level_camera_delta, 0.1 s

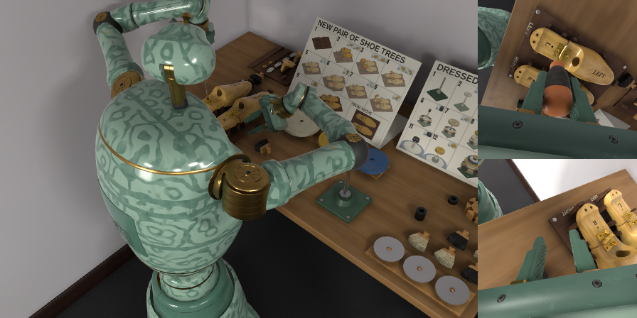R -24 1021 1170, -77 62 14, -27 -51 81, 33. L -172 897 1361, 0 100 1, 47 -1 88, 29. Base. Camera 1982, -4 71 71, 100 6 0

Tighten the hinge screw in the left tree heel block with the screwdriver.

R500500500 L501500500500442500490 B500500500
